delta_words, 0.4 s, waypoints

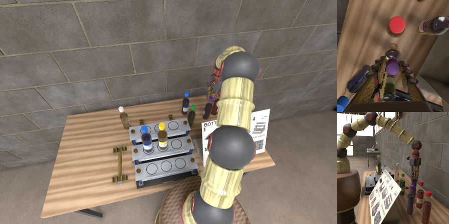R 298 754 739, 0 100 0, 62 0 -79, 27. Base. Camera 1716, 0 77 63, 100 0 0

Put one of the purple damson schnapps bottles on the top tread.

R left 13 up 146 near 37 ccw 6 close 11 B500500500
